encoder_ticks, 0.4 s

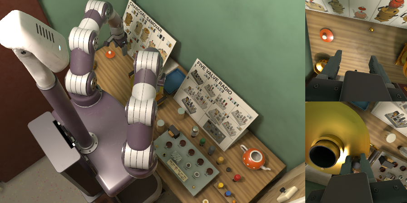R joints -44 41 24 85 0 30 5, 370 110 238, 0 0 -100, 62 -78 0, 21. L joints 38 43 38 69 0 29 -39, 403 462 183, 1 0 -100, 0 -100 0, 66. Torso joints 880. Base. Camera -80 -465 1483, 28 37 -88, 78 -62 -2
1549,2511,2325,3013,2052,2392,2104,21,2486,2541,2485,2832,2051,2373,1608,66,880,0,0,2048

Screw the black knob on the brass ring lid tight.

1546,2513,2326,3006,2041,2400,2685,0,2486,2542,2485,2832,2051,2373,1607,66,880,0,0,2048
